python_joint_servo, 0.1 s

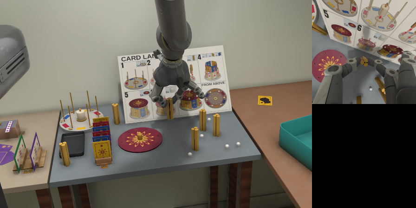R joints 55 80 30 77 -35 21 30, 652 -314 94, 35 11 -93, 51 -86 9, 14, tips 0 -20 175, 30 110 169, 0 17 177, -30 111 168. Torso joints 907. Camera -506 -407 688, 88 11 -46, 9 -99 -6
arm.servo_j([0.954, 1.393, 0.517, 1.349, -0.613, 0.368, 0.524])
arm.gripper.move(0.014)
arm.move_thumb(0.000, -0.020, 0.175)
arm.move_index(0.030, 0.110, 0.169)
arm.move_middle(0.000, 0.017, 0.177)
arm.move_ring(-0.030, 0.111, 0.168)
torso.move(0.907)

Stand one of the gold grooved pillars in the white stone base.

arm.servo_j([0.824, 1.267, 0.382, 1.504, -0.492, 0.189, 0.821])
arm.gripper.move(0.000)
arm.move_thumb(0.000, -0.009, 0.171)
arm.move_index(0.030, 0.109, 0.170)
arm.move_middle(0.000, -0.002, 0.169)
arm.move_ring(-0.030, 0.103, 0.173)
